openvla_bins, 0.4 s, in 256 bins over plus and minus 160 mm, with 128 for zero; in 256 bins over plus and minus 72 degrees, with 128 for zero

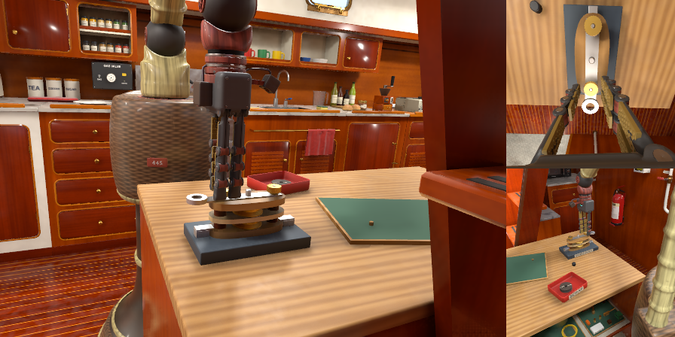R -53 24 580, -6 97 25, 46 25 -85, 38. Base. Camera 285, 6 -97 -25

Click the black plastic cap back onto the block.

128 123 127 128 128 128 73 128 128 128
